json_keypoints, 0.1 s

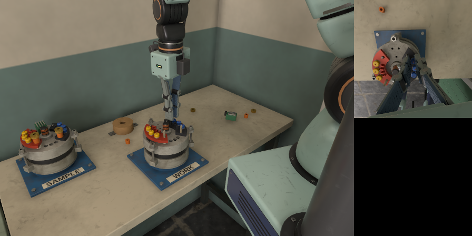R 423 174 141, 0 0 -100, 58 -81 0, 12. Base. Camera -203 349 513, 82 -25 -52, -29 -96 0
{"arm": {"points": [423.5, 174.0, 261.0, 414.0, 186.4, 141.0, 432.5, 160.6, 141.0]}, "base": [0.0, 0.0, 0.000]}

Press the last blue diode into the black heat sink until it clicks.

{"arm": {"points": [429.5, 159.1, 277.0, 419.9, 171.5, 157.0, 438.8, 145.7, 157.0]}, "base": [-0.1, 0.0, 0.000]}
